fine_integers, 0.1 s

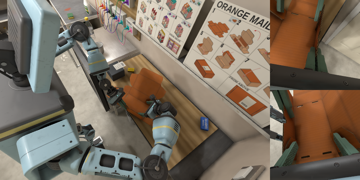R 470 -204 930, -20 67 -71, 96 29 0, 91. L 377 -121 928, 20 -67 -71, -95 -30 1, 3. Base. Camera 194 -477 1713, 34 45 -83, 79 -61 -1
47030,-20359,92980,-14617,-19703,-5972,9075,37717,-12122,92766,20545,-15031,8382,268,0,0,0

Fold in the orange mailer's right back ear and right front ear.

46983,-20300,92886,-14598,-19688,-5972,9133,37672,-12144,92333,20529,-14982,8300,0,-5,-13,-1
